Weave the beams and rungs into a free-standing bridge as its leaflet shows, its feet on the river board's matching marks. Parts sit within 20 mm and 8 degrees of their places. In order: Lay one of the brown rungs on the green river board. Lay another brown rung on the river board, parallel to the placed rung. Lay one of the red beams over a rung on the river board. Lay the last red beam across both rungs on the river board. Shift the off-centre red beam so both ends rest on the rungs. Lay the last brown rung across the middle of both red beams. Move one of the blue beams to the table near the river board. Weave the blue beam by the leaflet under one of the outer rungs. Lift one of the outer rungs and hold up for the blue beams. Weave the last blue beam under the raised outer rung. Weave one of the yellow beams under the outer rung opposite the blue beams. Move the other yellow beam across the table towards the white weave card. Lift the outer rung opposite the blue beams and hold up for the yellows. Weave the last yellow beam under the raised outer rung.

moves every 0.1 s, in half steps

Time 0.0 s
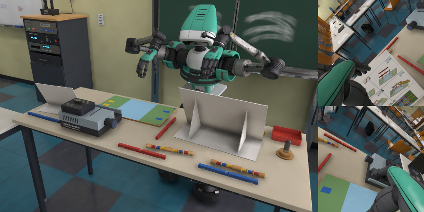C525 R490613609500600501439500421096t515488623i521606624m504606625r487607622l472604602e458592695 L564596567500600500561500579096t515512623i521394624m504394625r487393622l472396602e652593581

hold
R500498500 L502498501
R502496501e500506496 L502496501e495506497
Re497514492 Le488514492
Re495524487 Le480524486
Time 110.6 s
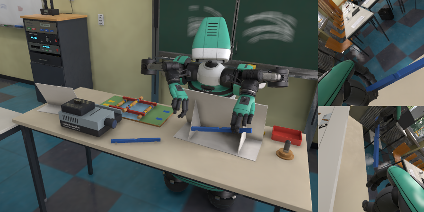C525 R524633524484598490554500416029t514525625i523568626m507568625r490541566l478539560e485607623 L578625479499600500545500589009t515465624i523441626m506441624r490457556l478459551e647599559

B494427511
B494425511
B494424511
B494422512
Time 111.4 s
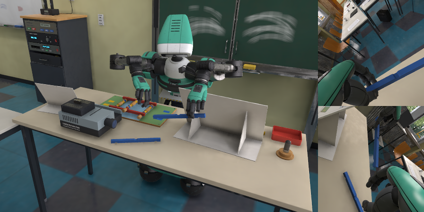C525 R480633551485598489559500419029t514525625i523568626m507568625r490541566l478539560e436607647 L536625510500600500539500592009t515465624i523441626m506441624r490457556l478459551e601599593

B494424511
B494425512
B494427511
Lt502481493i498512495 B495430511
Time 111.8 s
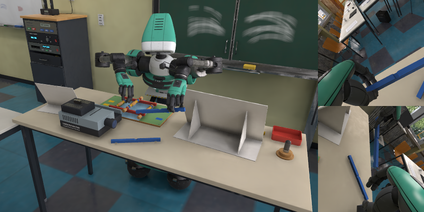C525 R458633563485598489561500421029t514525625i523568626m507568625r490541566l478539560e410607657 L516625523500600500536500593009t515465624i523441626m506441624r490457556l478459551e578599609

B495433510
B495436510
B495440509
L502498501 B495444508
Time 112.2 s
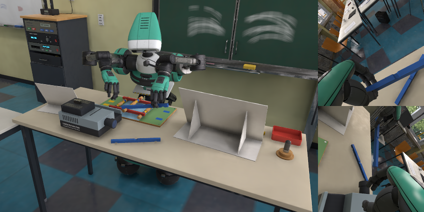C525 R438633572486598488564500423029t514525625i523568626m507568625r490541566l478539560e389607666 L497625534500600500533500594009t515465624i523441625m506441624r490457556l478459551e557599622

B496448507
B496453507
B497458507
B497464506
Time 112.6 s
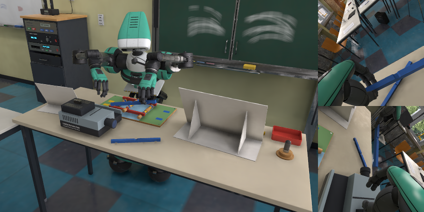C525 R423633579486598488565500424029t514525625i523568626m507568625r490541566l478539560e372607672 L483625543500600500532500595009t515465624i523441625m506441624r490457556l478459551e541599631

B497469504
B497475503
B498481503
B499487502
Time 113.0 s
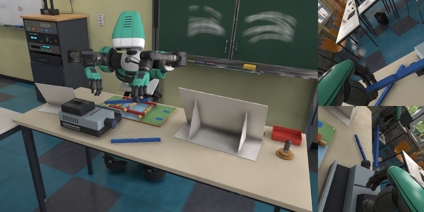C525 R415633583486598488566500425029t514525625i523568626m507568625r490541566l478539560e363607675 L476625547500600500530500595009t515465624i523441625m506441624r490457556l478459551e533599636

B500492501
hold
hold
hold
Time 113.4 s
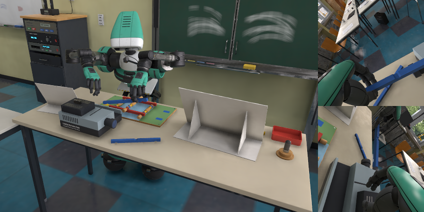C525 R414633583486598488566500425029t514525625i523568626m507568625r490541566l478539560e361607675 L474625548500600500530500595009t515465624i523441625m506441624r490457556l478459551e531599637

hold
hold
hold
hold
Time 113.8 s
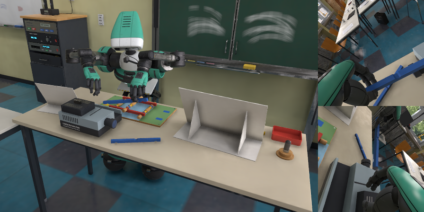C525 R414633583486598488566500425029t514525625i523568626m507568625r490541566l478539560e361607675 L474625548500600500530500595009t515465624i523441625m506441624r490457556l478459551e531599637

hold
R520506510500496500500t501498500i500503500m500503500 L518506509501502503500
R544514519500492500500 L536514518502502505500
R573526532499488502500t500498500 L564526529503504508500
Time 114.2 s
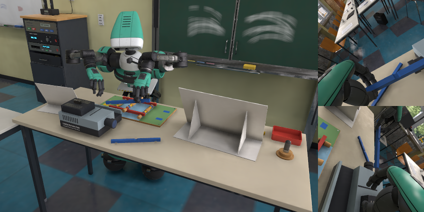C525 R419635586487598487569500427033t515523625i524571626m507571625r490541566l478539560e361607675 L479627550498600501531500595009t515465624i523441625m506441624r490457556l478459551e535600638

R592532539499486502500 L582534538504506511500
R602538546500484500500e518506486 L592540543505506513500
R605538545500482500500e522502486 L589538542505506513500
R604538547500482500500 L571530533505506509500
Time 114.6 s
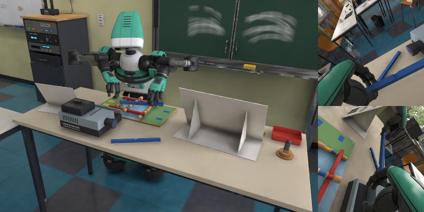C525 R440643594487598485576500436034t515523625i524571626m507571625r490541566l478539560e365608673 L496635558489599503535501594009t515465624i523441625m506441624r490457556l478459551e553608647

R604538547500482500500 L548522524504504506500
R602538546498482499500 L523510512
R602538546498482499500
R602538546500482500500e549508477
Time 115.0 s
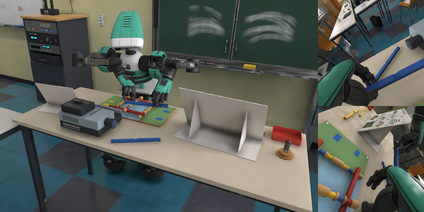C525 R461651604489598483584500445034t515523625i524571626m507571625r490541566l478539560e372610668 L500637560488599504536501593009t515465624i523441625m506441624r490457556l478459551e558611650

R605538545499482502500e555506478
R603538544499482502500e559506480
R599536542498482499500e561510481
R581528535498486499500
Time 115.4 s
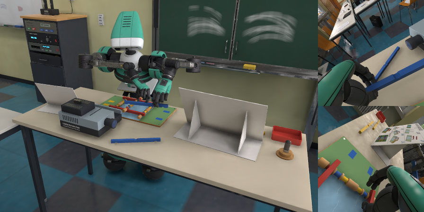C525 R481658612491598481590500456034t515523625i524571626m507571625r490541566l478539560e384612664 L500637560488599504536500593009t515465624i523441625m506441624r490457556l478459551e558611650

R557522528498490499500 L499500502
R529510514
hold
hold
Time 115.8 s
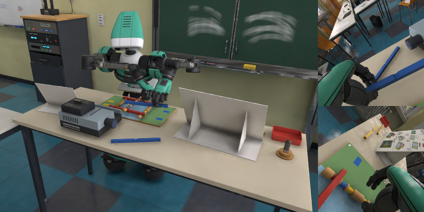C525 R486660615491598480591500459034t515523625i524571626m507571625r490541566l478539560e389613663 L500637560488599504536500593009t515465624i523441625m506441624r490457556l478459551e558611650

hold
R501516498
R500534496
R500548496
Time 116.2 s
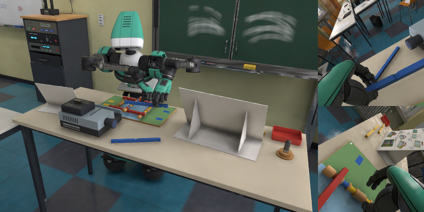C525 R486664614491598480591500459034t515523625i524571626m507571625r490541566l478539560e389614663 L500637560488599504536500593009t515465624i523441625m506441624r490457556l478459551e558611650

R499550497
R500542500
R500532500
R500516500500500500500
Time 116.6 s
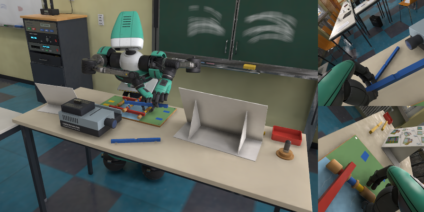C525 R487672614491598480591500459034t515523625i523571626m507571625r490541566l478539560e389619662 L500637560488599504536500593009t515465624i523441625m506441624r490457556l478459551e558611650

hold
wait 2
Rt500506500i500494500m500495500
hold
Rt500506500i500494500m500495500
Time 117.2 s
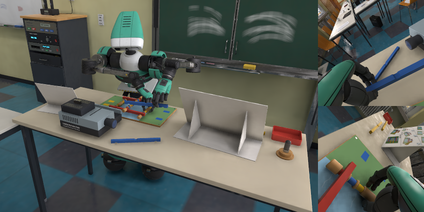C525 R487672614492598481591499459026t515527625i523568626m507568625r490541566l478539560e389619662 L500637560488599504536500593009t515465624i523441625m506441624r490457556l478459551e558611650

Rt500505500i500493500m500495500
Rt500500499i500493500m500495500
Rt500499500i500492500m500494500
Ri500492499m499500500
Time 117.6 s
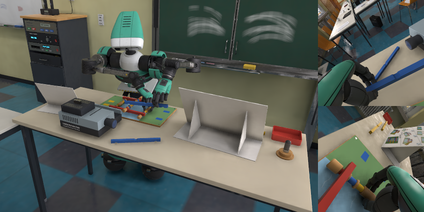C525 R487672614492598480591499459020t515528624i523563627m507562626r490541566l478539560e389619662 L500637560488599504536500593009t515465624i523441625m506441624r490457556l478459551e558611650

Rt500501500i500495499m499499499
Rt501510498i500495498m500496498l501500499
R497504501t502518495i499492497m500492497r500500497l501500497
Rt502522493i498489496m500490496
